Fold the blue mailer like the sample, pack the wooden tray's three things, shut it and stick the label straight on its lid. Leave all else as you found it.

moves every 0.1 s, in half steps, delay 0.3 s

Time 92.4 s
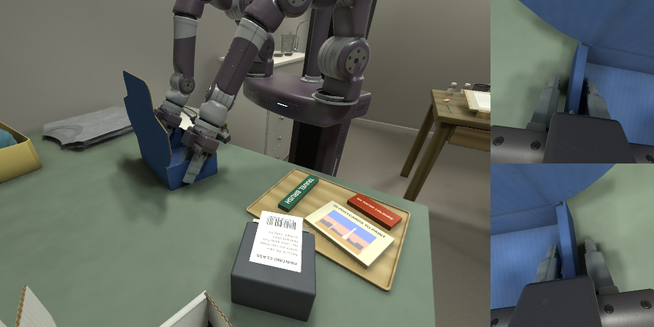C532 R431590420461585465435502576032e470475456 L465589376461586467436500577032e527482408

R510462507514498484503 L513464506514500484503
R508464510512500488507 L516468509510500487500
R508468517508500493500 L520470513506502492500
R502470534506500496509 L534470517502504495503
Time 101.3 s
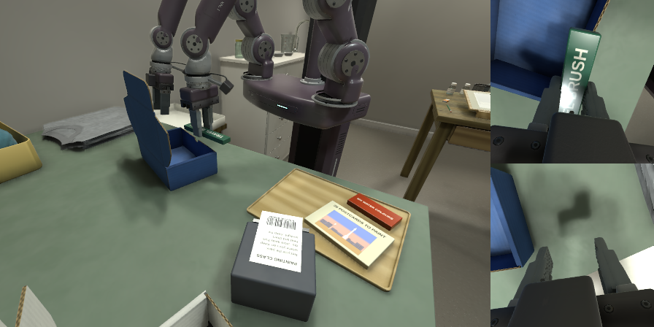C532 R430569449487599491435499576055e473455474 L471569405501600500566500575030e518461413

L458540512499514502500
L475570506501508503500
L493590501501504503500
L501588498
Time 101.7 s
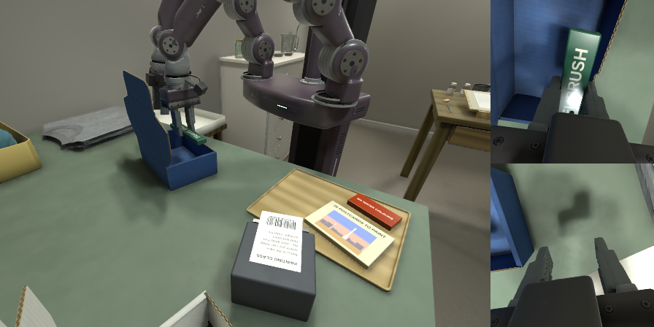C532 R430569449487599491435499576055e473455474 L458574408501600500576499565030e509469414

L503572499
L504544500
L504522500499498502508
hold
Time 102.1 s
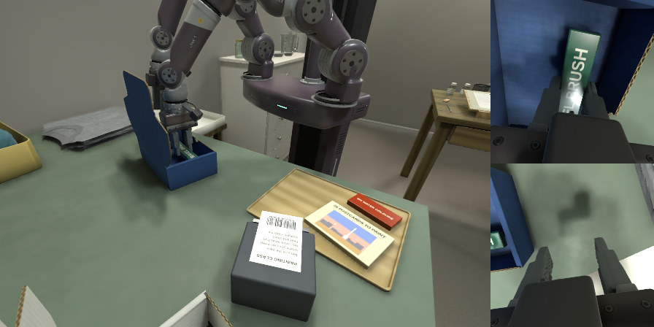C532 R430569449487599491435499576055e473455474 L457590409501600500577499564030e503478414

hold
hold
hold
hold
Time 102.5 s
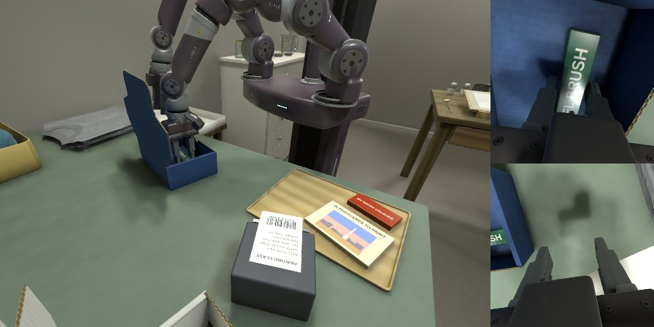C532 R430569449487599491435499576055e473455474 L457594409500600500577500564038e501482414

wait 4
L503498497
hold
hold
hold
L502480501
L502458501
L503428499
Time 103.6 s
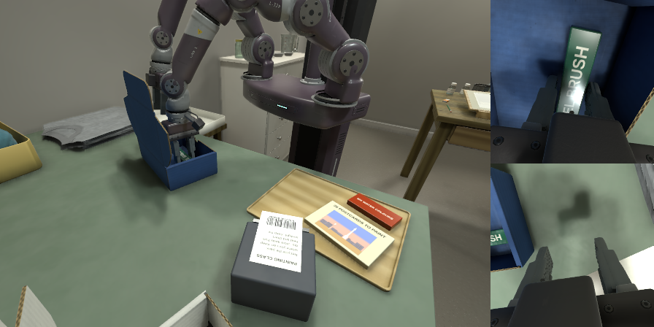C532 R430569449487599491435499576055e473455474 L457594408500600500577500564038e501482413

L505410498500502500506
L517412492500504500500
L532426482501506498510
L558454464501512498500
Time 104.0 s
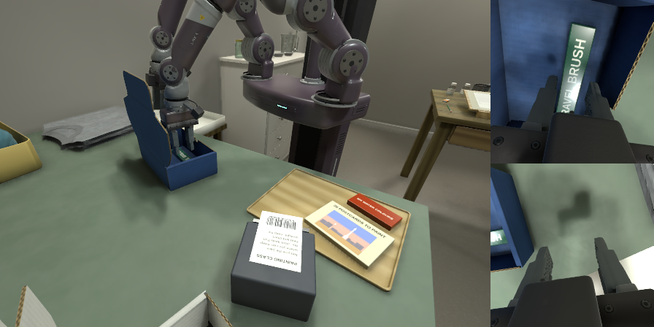C532 R430569449487599491435499576055e473455474 L457581408500600500577500564039e506473414

L578478449500516500506
L591492444500518500500
L593494443501516498506
L594496441499514497500
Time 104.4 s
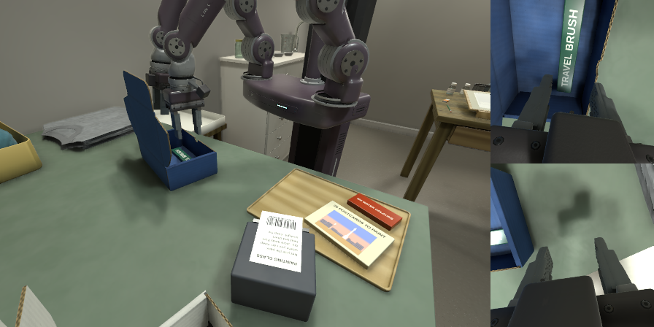C532 R430569449487599491435499576055e473455474 L466571403500600500581500559055e514465412

L594498441499512497504
L595498444499510497500
L597498445498510499500
L597502449498508499500
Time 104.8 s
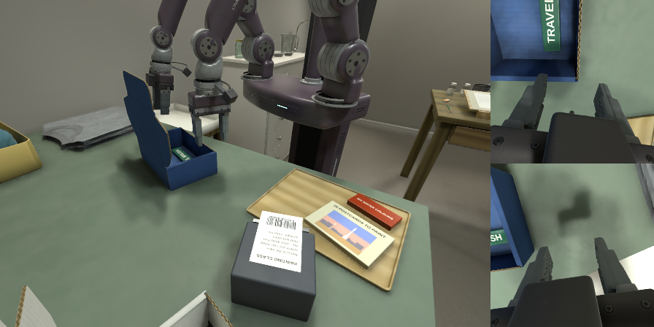C532 R430569449487599491435499576055e473455474 L485570391500600500587500549065e524458406

L599506455499506497500
L601508460
L602510463
L605512466498498499500
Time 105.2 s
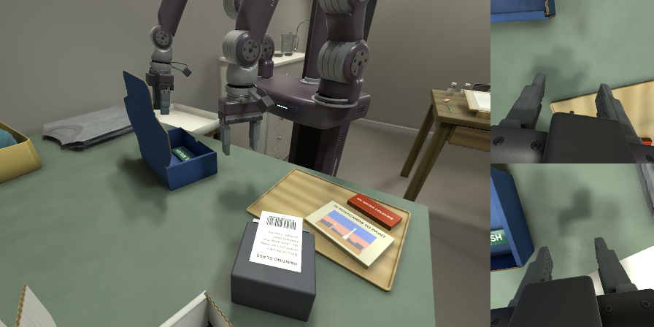C532 R430569449487599491435499576055e473455474 L507570378500600500590500543065e537453399

L605512466498496499500
L603512465499494497500
L603512465499490497500
L605512466499488497500e549502465
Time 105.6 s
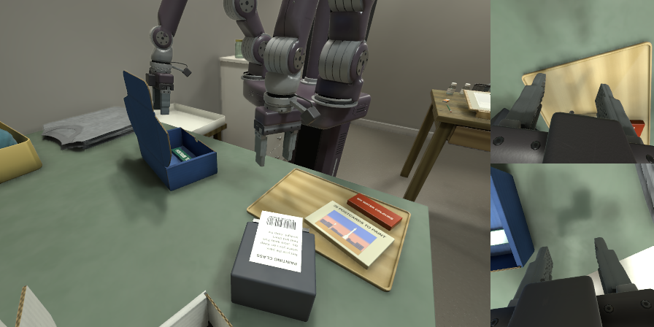C532 R430569449487599491435499576055e473455474 L526572372499600500590501543065e545452395

L605510466499488497500e551504464
L603510465499488497500e555506465
L606512464499488497500
L605512466499490497500
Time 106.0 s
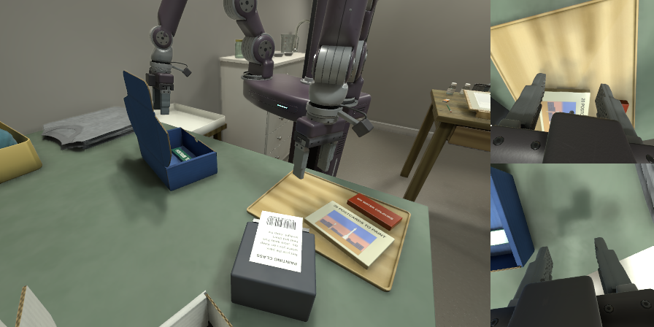C532 R430569449487599491435499576055e473455474 L550575363499600500586500550065e558452386

L602514467499492497500
L590522470499494497500
L574532476499496497500
L546538486
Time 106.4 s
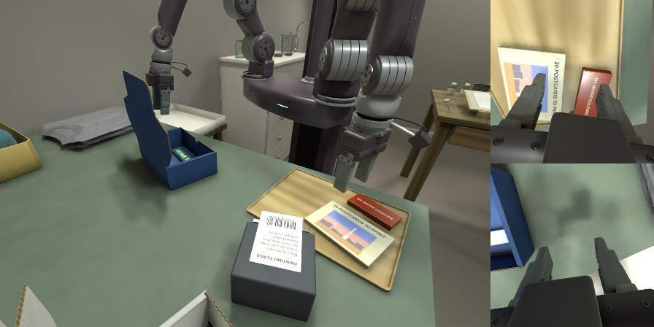C532 R430569449487599491435499576055e473455474 L569577357499600500583500556065e568454381

L522536495
L507522499
hold
hold
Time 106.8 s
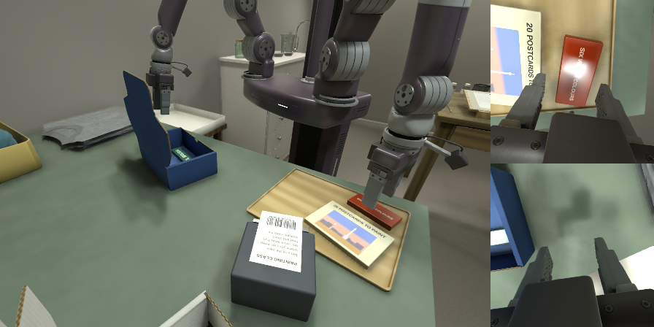C532 R430569449487599491435499576055e473455474 L582585352500600501581500558065e578461372

hold
hold
hold
L501498503
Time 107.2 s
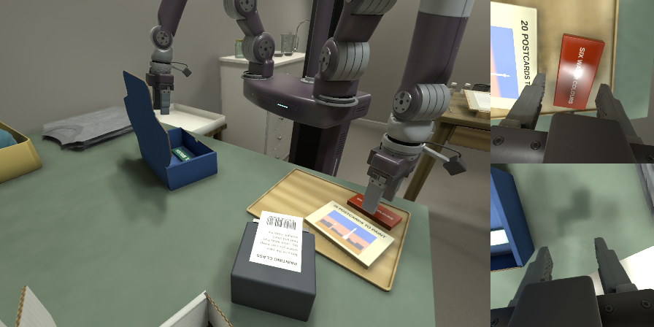C532 R430569449487599491435499576055e473455474 L582586352500600500581500558065e578462372

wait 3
L499512508
L499526513500498500500
L500532511
L500530504
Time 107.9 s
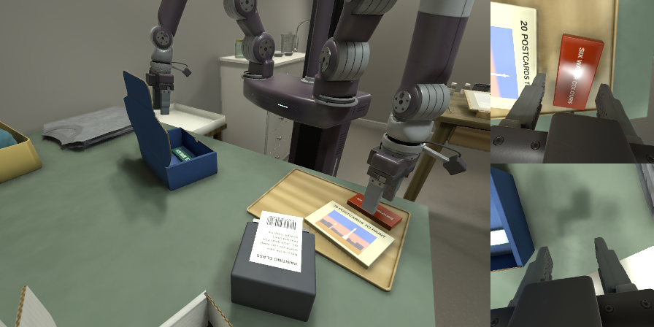C532 R430569449487599491435499576055e473455474 L582587352500600500581500558065e578462372

L501520503
L501508503
hold
hold
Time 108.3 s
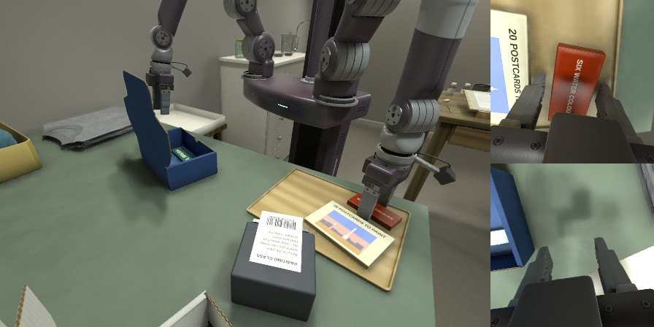C532 R430569449487599491435499576055e473455474 L581594354500600501581500559065e579467367

L499498502499500502497
hold
L502498501500500500497
hold
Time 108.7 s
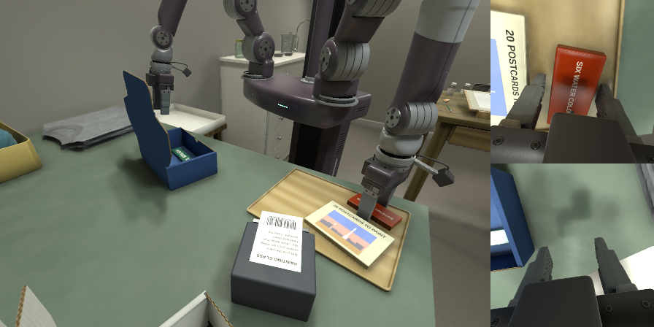C532 R430569449487599491435499576055e473455474 L581594354500600500581500559065e579468367

L501498503500500500497
hold
L501498503500500500497
hold
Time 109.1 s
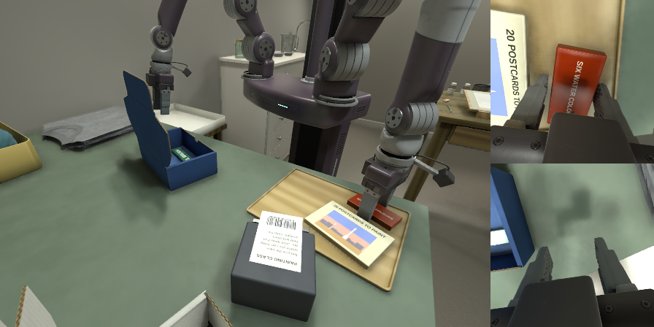C532 R430569449487599491435499576055e473455474 L582594354500600500581500559056e579468366

L500498500498500499497
hold
L501498503500500500497
L501498503
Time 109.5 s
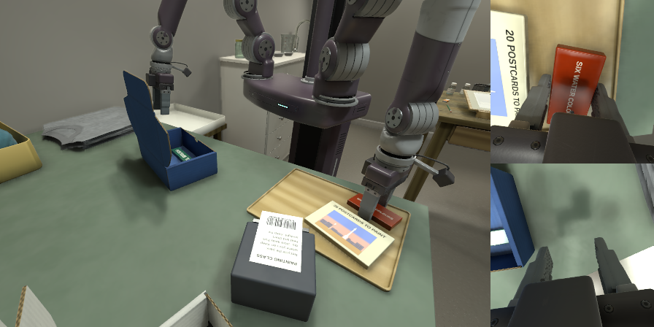C532 R430569449487599491435499576055e473455474 L582594354500600500581500559050e579468367

hold
L501488503
L501472503
L501444503
L501426503
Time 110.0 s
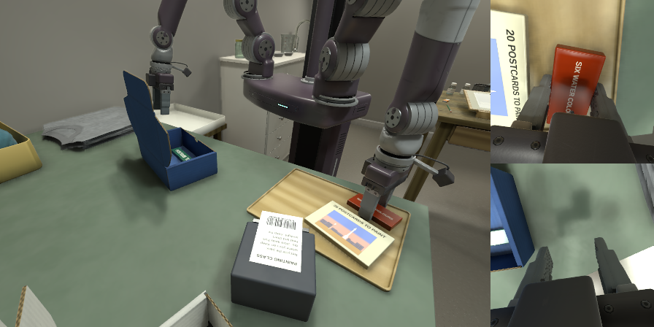C532 R430569449487599491435499576055e473455474 L582594354500600500581500559050e579468367

L501448503
L499478502
hold
hold
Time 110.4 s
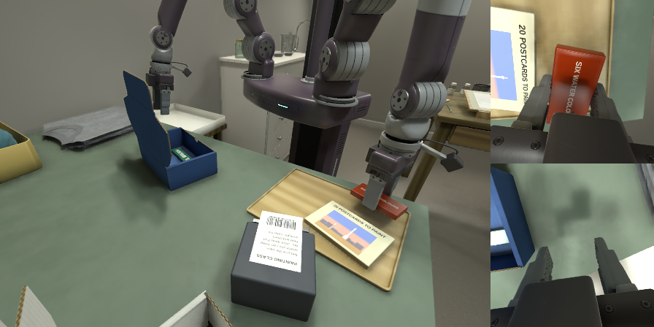C532 R430569449487599491435499576055e473455474 L582584354500600500581500559050e578459374

L491490505
L477480512498502499500
L449476521498504499500
L422478528496506498500
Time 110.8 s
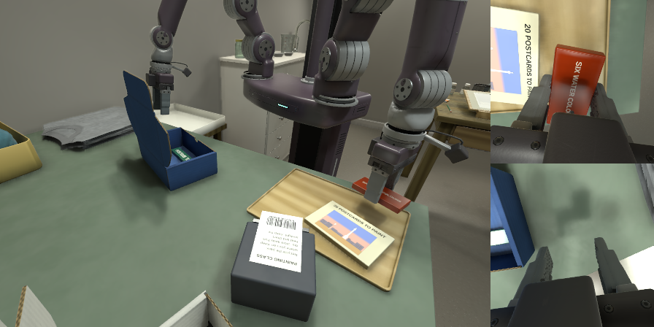C532 R430569449487599491435499576055e473455474 L581582354500600500581500559050e577458376

L405482532496508500500
L399486536496512500500
L398488537497514501500
L395488538497514503500
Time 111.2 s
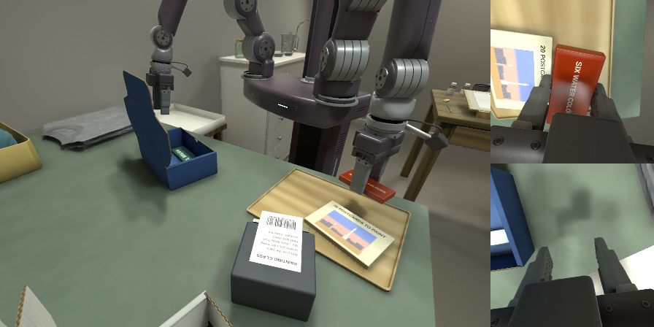C532 R430569449487599491435499576055e473455474 L571577357501600498582500557050e570454381

L395488538496514505500
L395488538496514505500
L393488538498512505500
L394488536498510505500
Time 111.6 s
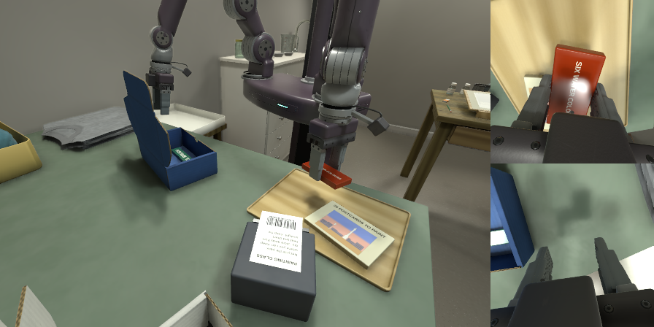C532 R430569449487599491435499576055e473455474 L547574365502600494588501548050e555451392

L395488538498508505500
L393488538499506508500
L393488538499502508500
L395488538499498508500
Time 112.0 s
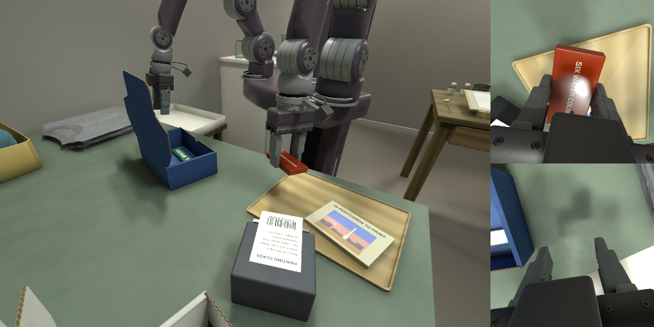C532 R430569449487599491435499576055e473455474 L527572372500600492591504541050e547451397

L396490541500494509500
L393494542500492509500
L395496543500490509500
L397496544500488509500
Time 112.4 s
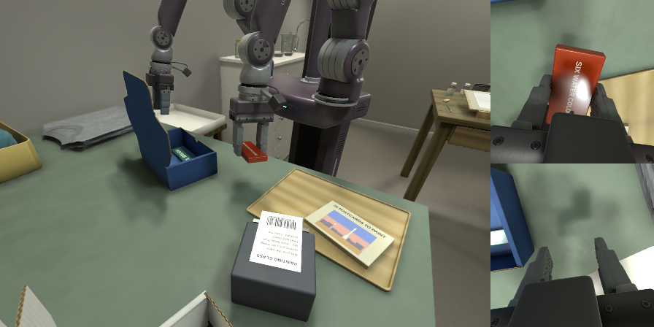C532 R430569449487599491435499576055e473455474 L505570379496599489592508539050e539452403

L397496544502486510500
L396496546502482510500
L396496546502480510500
L398500542502480510500
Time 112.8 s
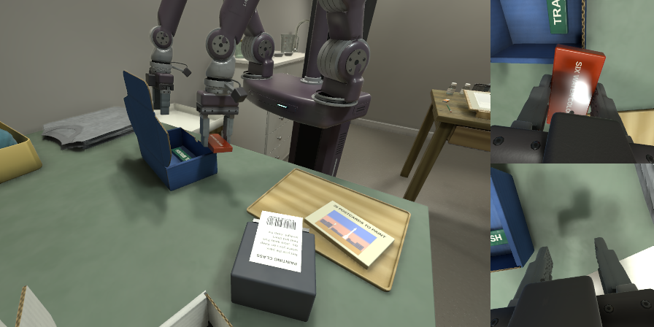C532 R430569449487599491435499576055e473455474 L480569389491599488587513547050e526458409

L413516533502484510500
L428538523501486507500
L451566507502492505500
L472586494
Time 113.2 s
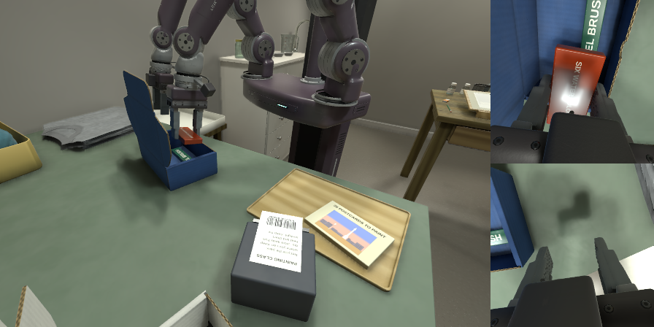C532 R430569449487599491435499576055e473455474 L459569398487598488579517559050e515465413

L485586489
L492570490
L496546494
L499524497499500502508
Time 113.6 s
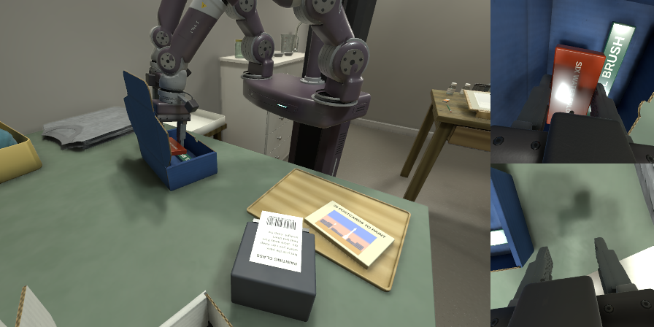C532 R430569449487599491435499576055e473455474 L449584399486598488576518563050e505479413

L501508498
hold
hold
hold
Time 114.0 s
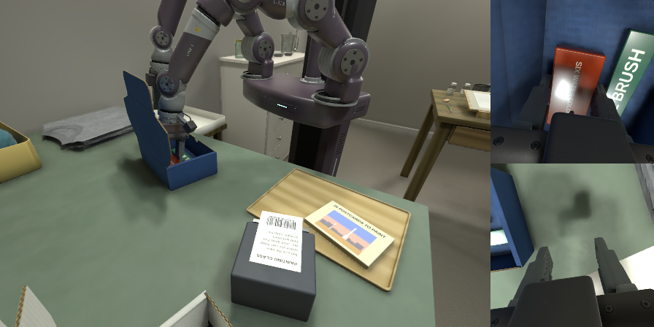C532 R430569449487599491435499576055e473455474 L448593398486598488576519563050e502483412

hold
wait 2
R508498497500502500500 L505482502
R514498493500504500500 L509460504
R527498484500506500500 L514432508
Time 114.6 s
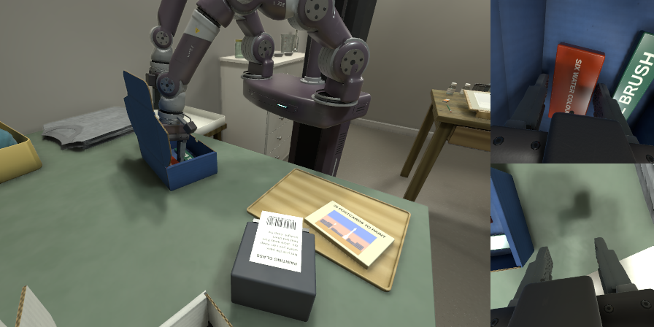C532 R430569449487599491435499576055e473455474 L448593398486598488576519563058e502484412

R539498476501510498500 L517412510500498500497
R544498471501512498500 L527414503502494501500
R546498470500514500500 L537432495504488500500
R548498471500514500500 L553460480506480501500
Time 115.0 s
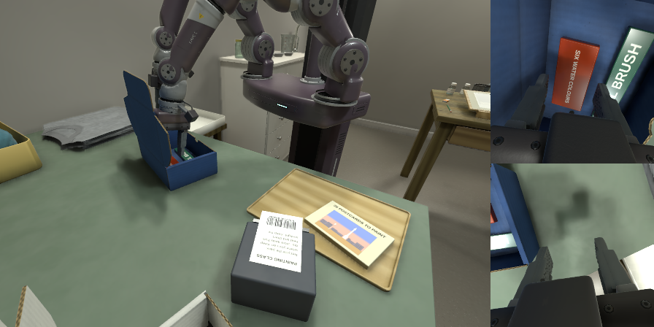C532 R433569447487599491438499578055e474455473 L450583399485598488575519563057e506477413

R548498471501512498500 L567482469508474501497
R549500469499512497500 L572494462508468501500
R547500468498512499500 L568496460508466501500
R546500470500512500500 L561498457508466501500
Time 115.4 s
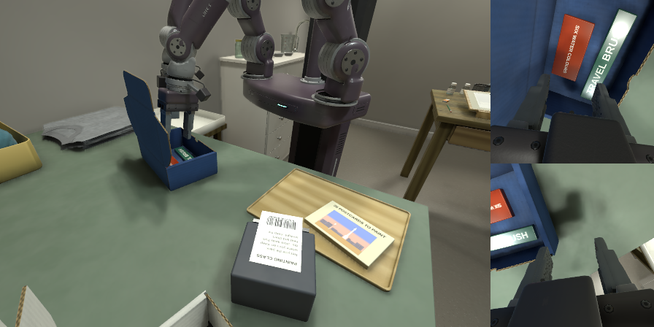C532 R443569441487599493446498584055e479453469 L458571397485598489568518571052e515466412

R548500471500512500500 L554498454508466501500
R548500471498510499500 L547498453508466501500
R546500470498510499497 L544498452507466503500
R546500470498512499500 L544498452505466502500
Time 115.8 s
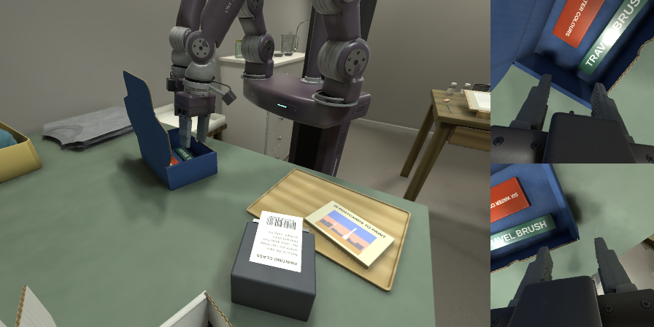C532 R454569433486599495455498589055e486453464 L473570387485599492545514588052e524460406

R546498470500512500500 L541498453506466501500
R548498471499510502500 L541498453506466501500
R548500471497510501500 L542498451507466503500
R545500472497510501500 L538496449507466503500
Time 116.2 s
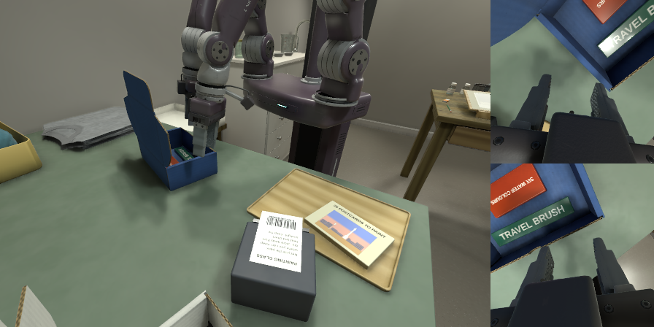C532 R463569427486599496463498593052e491453460 L482570377485599494521509597052e529458400

R545500472498510499500 L533496447505466502500
R545500472498510499500 L528496442505466502500
R543500473497510501500 L521498444505468502500
R535500481497508501500 L516498455504474502500
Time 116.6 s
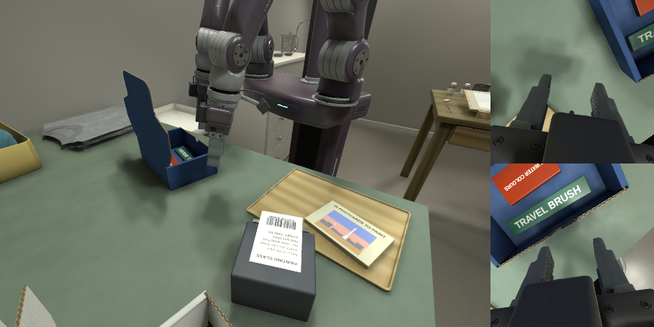C532 R472570421484599496469499595052e496453457 L489570367484599496499504600052e533458395

R523498488498506499500 L511498470501484503500
R511498494 L506496487499492502500
L501498498
hold
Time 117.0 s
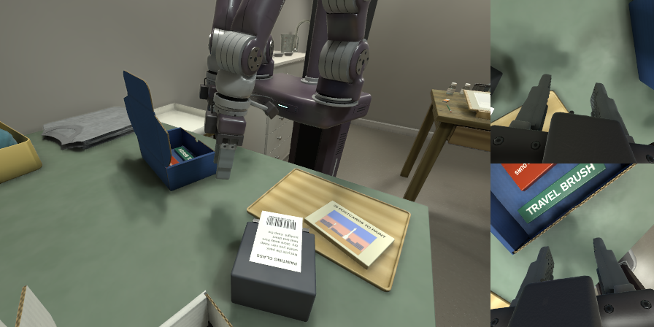C532 R479570416483598496475499597052e501454454 L493570356483599496478500598052e535459389

hold
hold
hold
hold
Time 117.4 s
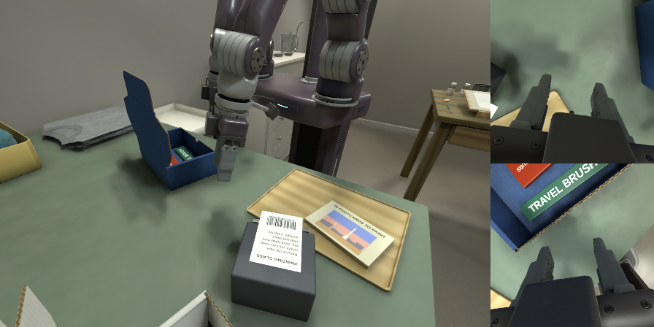C532 R480570415483599496476500597052e502454454 L493570354483598496476500597052e536459388

R500500504
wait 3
B500503504
B499511515
B498522531
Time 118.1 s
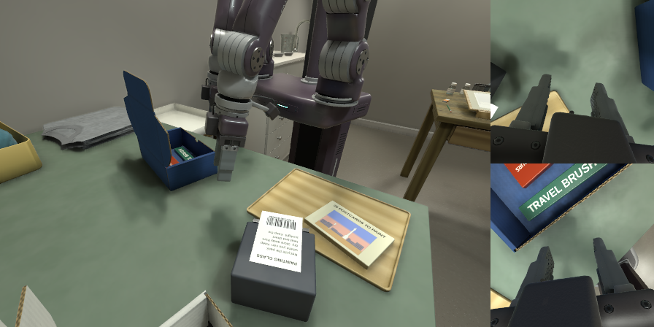C532 R480570416483599496476500597052e501454454 L493570355483598496476500597052e536459388

B497532546
L509500495502500501500 B495541558
B494547566
B494550570
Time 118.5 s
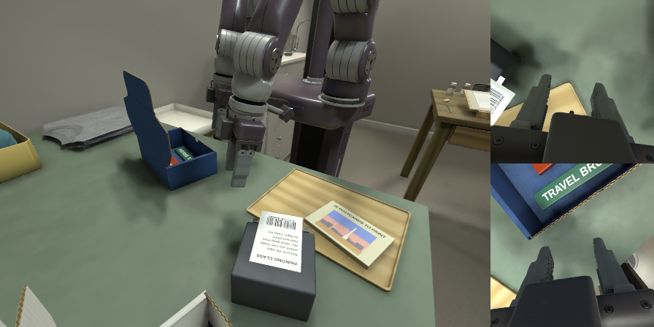C532 R487570407484599495470500595052e505454448 L504569347484598494470501595052e542459384

B494549569
B494546565
B495539556
B497531544
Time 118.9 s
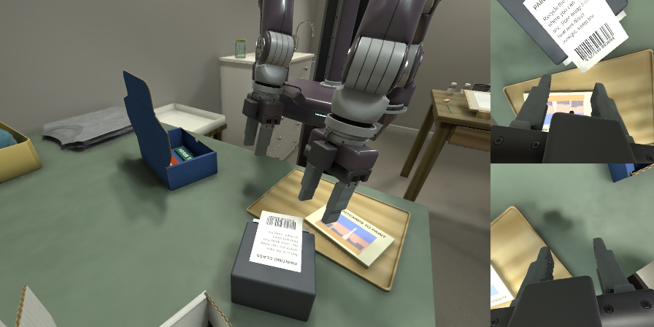C532 R519570377485599492450500587052e529454420 L549570322485598491450500587052e580459366

R496498505 B498520528
B499508512
L494496504
hold
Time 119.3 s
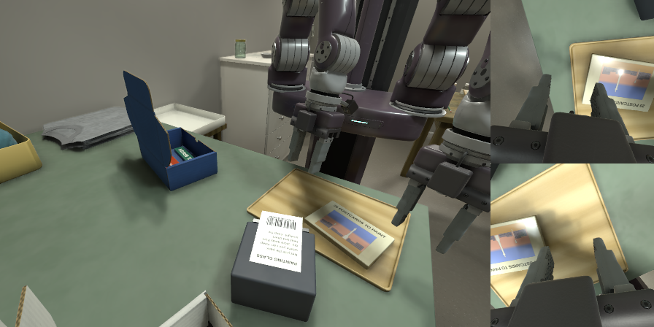C532 R540570364486598490439499579052e542454408 L577570313486598490439500580052e600459361

hold
hold
hold
hold
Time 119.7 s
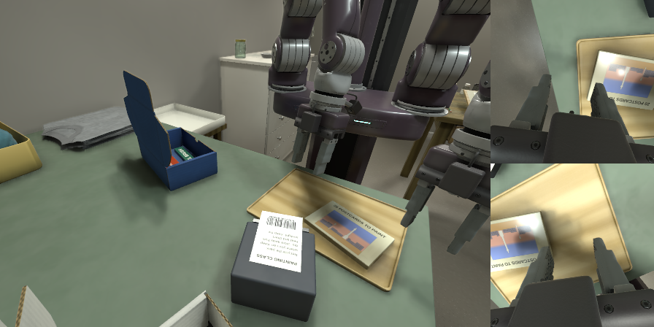C532 R541570363487599490438500579052e545454407 L578569313486598489439500579052e603459361

hold
R508502506499506497500 L495502502500506500505
R519506511499514497500 L490506502501514498509
R533512515500524496500 L486512502500524496500
